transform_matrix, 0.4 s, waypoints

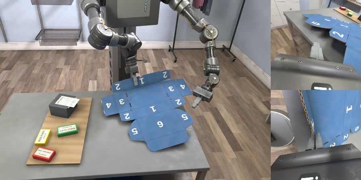R 385 -58 109, 33 13 -93, 94 -9 32, 3. L 634 225 56, 44 -79 -42, -87 -49 0, 0. Base. Camera 1484 -459 876, -77 28 -57, 32 95 4
right matrix: 0.043 0.942 0.333 0.385 0.987 -0.091 0.130 -0.058 0.153 0.323 -0.934 0.109; gripper: 0.003
left matrix: 0.204 -0.873 0.443 0.634 -0.369 -0.488 -0.791 0.225 0.907 -0.002 -0.422 0.056; gripper: 0.000
base: 0.000 0.000 0.000

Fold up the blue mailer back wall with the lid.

right matrix: -0.005 0.945 0.326 0.352 0.968 -0.078 0.240 -0.047 0.252 0.317 -0.914 0.172; gripper: 0.000
left matrix: 0.205 -0.873 0.442 0.634 -0.369 -0.488 -0.791 0.225 0.906 -0.001 -0.422 0.055
